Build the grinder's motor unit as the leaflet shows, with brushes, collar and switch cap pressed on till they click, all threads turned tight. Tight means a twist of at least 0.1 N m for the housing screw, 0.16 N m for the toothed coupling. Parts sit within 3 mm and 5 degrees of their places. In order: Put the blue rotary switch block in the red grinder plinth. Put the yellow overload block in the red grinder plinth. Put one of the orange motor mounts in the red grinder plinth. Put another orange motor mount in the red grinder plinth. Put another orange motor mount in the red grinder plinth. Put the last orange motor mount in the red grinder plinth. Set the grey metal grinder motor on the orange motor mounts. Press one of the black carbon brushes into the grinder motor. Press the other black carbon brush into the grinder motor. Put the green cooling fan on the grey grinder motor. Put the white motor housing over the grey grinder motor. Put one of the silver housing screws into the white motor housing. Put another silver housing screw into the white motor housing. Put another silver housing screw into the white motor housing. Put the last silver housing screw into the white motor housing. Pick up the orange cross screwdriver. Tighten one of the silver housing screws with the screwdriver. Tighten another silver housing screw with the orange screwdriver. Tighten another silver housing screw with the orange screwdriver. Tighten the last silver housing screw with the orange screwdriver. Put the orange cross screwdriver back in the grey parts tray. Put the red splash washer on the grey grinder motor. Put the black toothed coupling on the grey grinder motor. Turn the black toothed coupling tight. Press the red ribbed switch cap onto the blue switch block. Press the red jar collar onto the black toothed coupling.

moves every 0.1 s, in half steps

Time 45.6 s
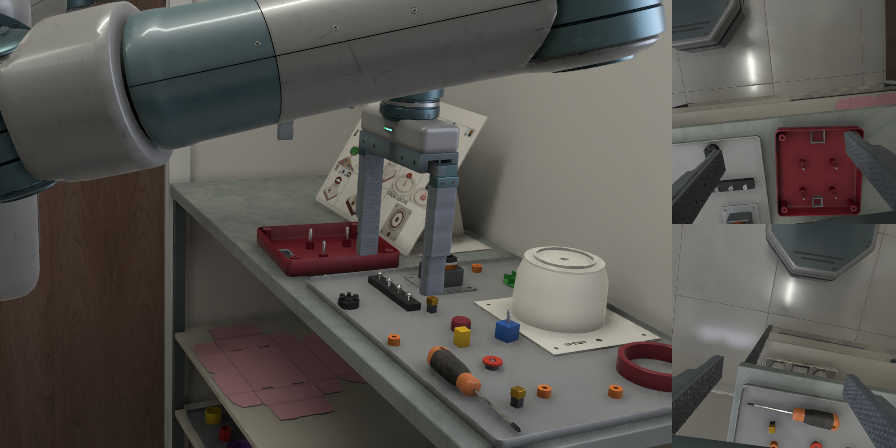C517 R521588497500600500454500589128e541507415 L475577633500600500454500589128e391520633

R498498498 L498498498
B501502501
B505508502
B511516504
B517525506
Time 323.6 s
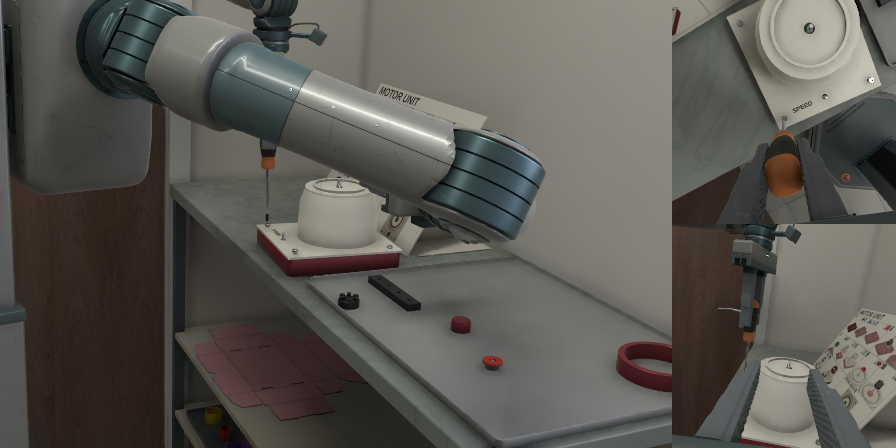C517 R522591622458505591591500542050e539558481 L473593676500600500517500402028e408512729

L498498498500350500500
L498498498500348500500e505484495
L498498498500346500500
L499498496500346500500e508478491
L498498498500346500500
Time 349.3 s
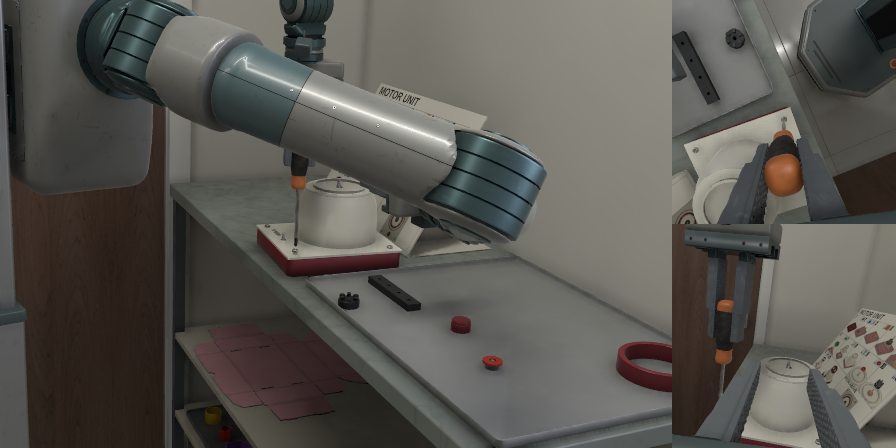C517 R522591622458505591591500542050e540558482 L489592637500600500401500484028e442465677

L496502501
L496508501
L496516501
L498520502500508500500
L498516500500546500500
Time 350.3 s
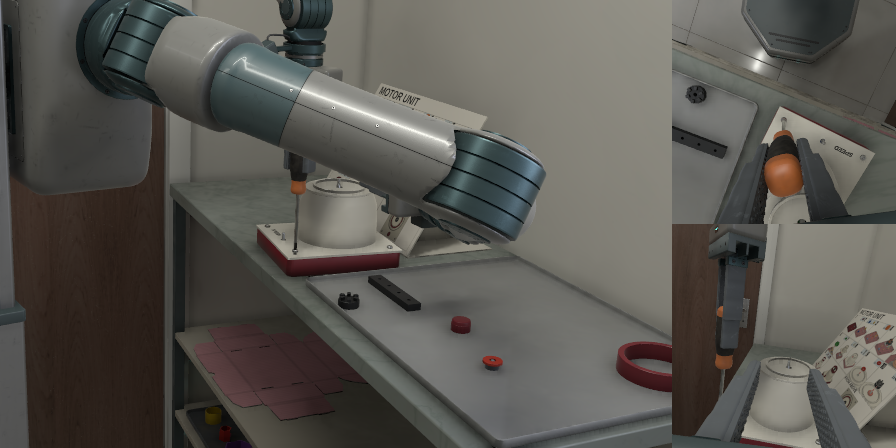C517 R522591622458505591591500542050e540558482 L489594637500600500424500565028e444474687

L498508498500654500500e509564550
L496508497500652500500e508562544
L496508497500652500500e509560540
L494508497500654500500e507558538
L496508497500654502500e508558536
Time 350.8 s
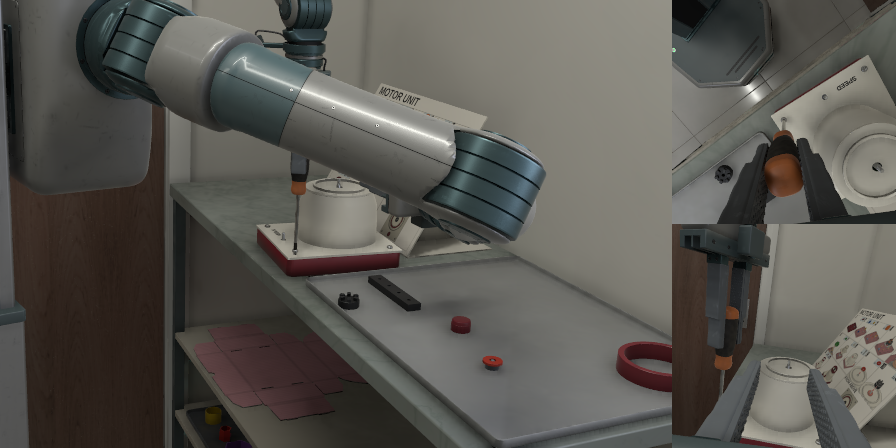C517 R522591622458505591591500542050e540558481 L489594636501600501517499599028e444484695

L496508497500654502500e508558532
L496508499500654502500e507556530
L491508502498654500500e501550529
L491508502498654500500e502546525
L492508501500654500500e502544525
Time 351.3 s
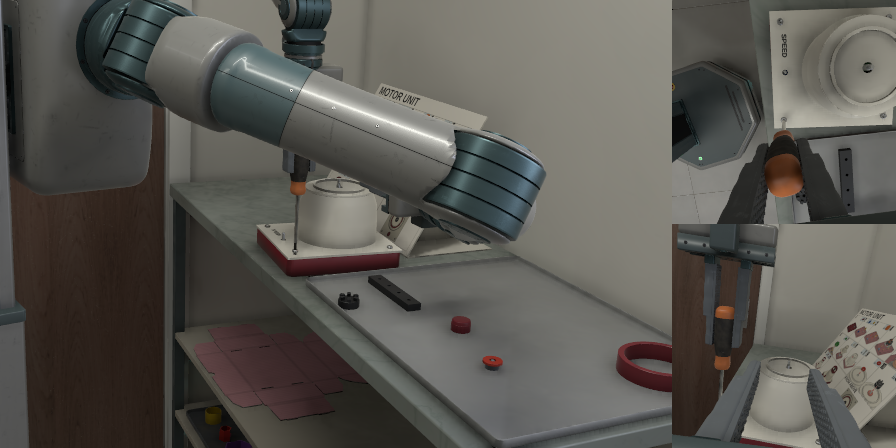C517 R522591622458505591591500542050e540558481 L489594636501600500593500536028e445493701

L494508501500652500500e504546521
L493508503500652500500e502544521
L493508503500654500500e503544519
L493508503500654500500e503542517
L495508505500654500500e503540515
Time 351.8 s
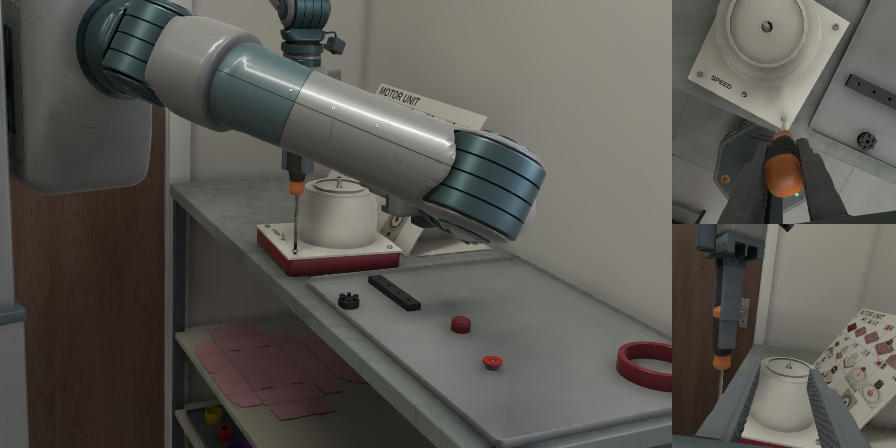C517 R522591622458505591591500542050e540558481 L488594636500600500579500438028e445499704

L495508505500654500500e501540516
L495508505500654500500e501540514
L497508506500654500500e502538513
L497508506500654500500e502536513
L497506504500642500500e502532511
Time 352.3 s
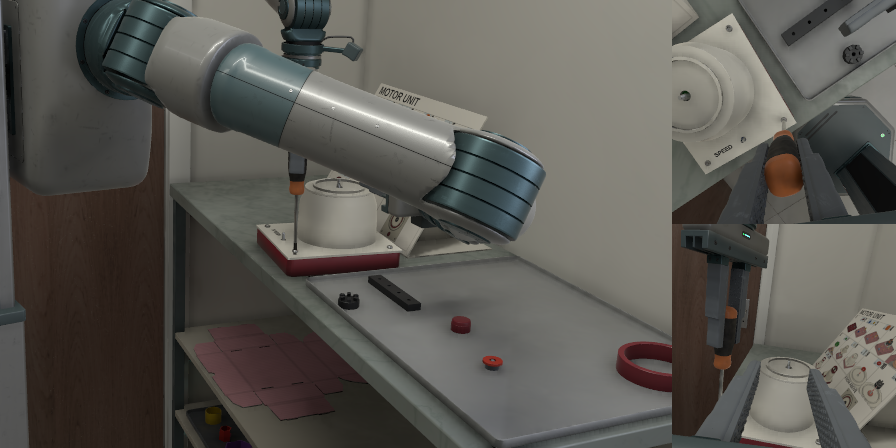C517 R522591622458505591591500542050e540558481 L488594637500600500487500401028e445505707

L495498503500592498500
L494490501500530498500
L496488501500456500500
L496488499500404500500e499478492
L496492497500370500500e503472486
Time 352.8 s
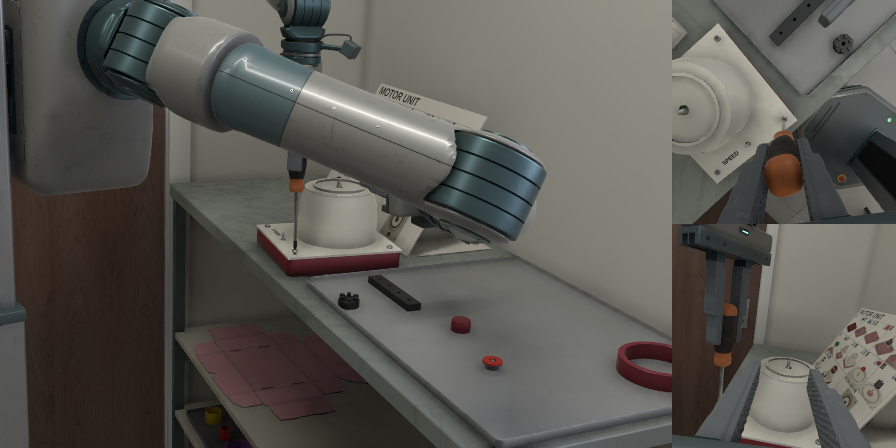C517 R522591622458505591591500542050e540558481 L488593637500600500491500400028e444506707

L497496495500356500500e503468484
L497498495500350500500
L499498496500348500500e503470484
L498498498500346500500
L500498498500346500500e501466484
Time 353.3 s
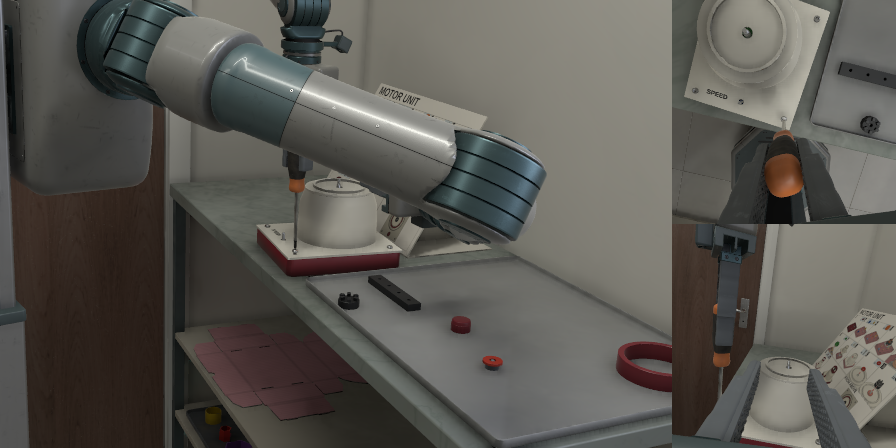C517 R522591622458505591591500542050e540558481 L488593636500600500580500440028e444499704

L500498500500346500500
L500498500500346500500e502462478
L500498500500346500500
L500498500500346500500e500460478
L500498500500346500500
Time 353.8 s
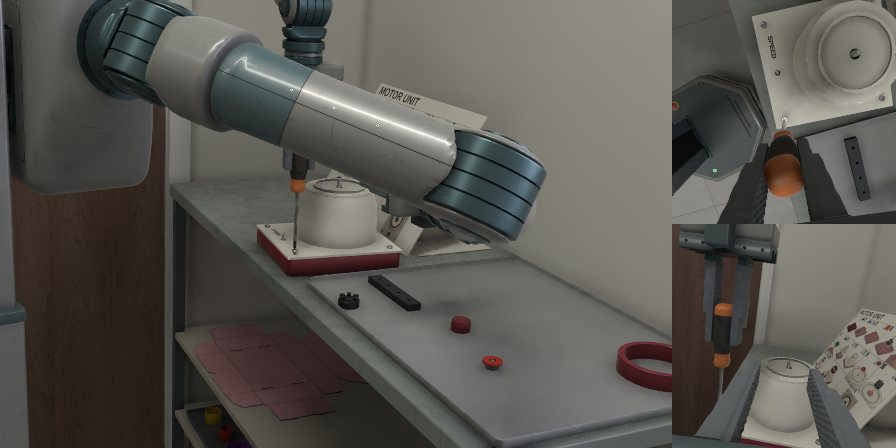C517 R522591622458505591591500542050e540558481 L489593636500600500592500539028e444492700

L502498502500346500500e498460475
L502496502500346500500
L499498504500346500500e497456471
L499496504500348500500
L497498504500348500500e496450467
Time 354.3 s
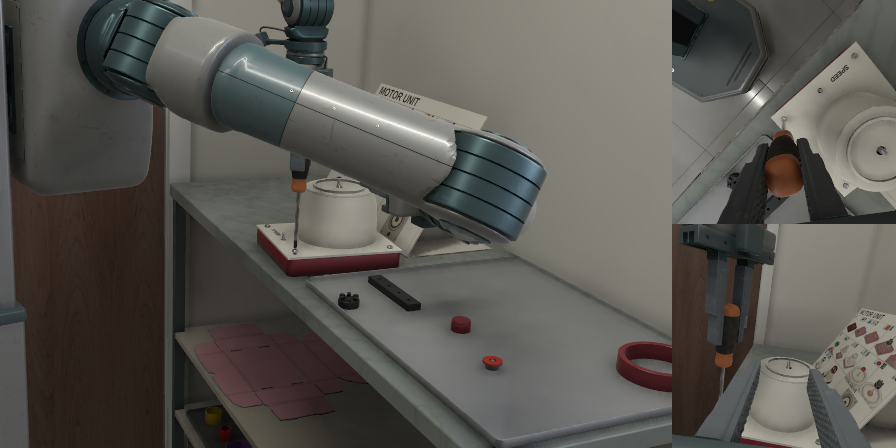C517 R522591622458505591591500542050e540558481 L489593636500600500513500599028e444483695

L497498504500348500500
L497498504500346500500e498448455
L495498503500346500500
L493500503500352498500
L493508503500388498500e504464458
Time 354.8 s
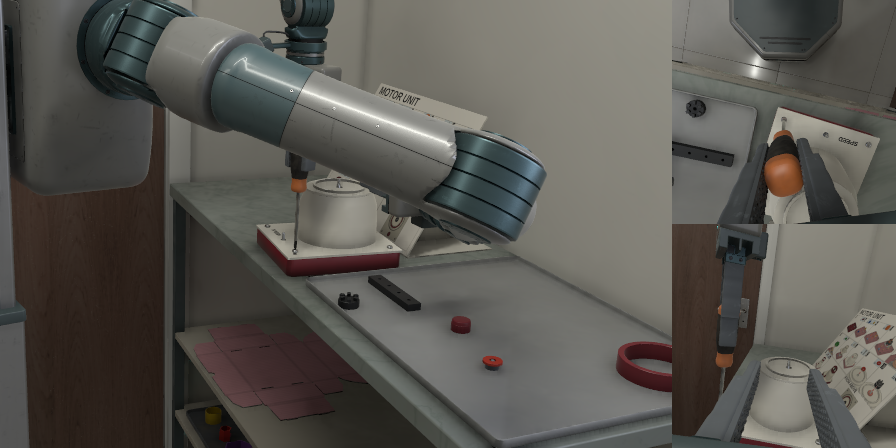C517 R522591622458505591591500542050e540558481 L489593637500600500422500562028e443473686

L494514501500428498500e510482469
L498514502500464500500e511496484
hold
hold
hold
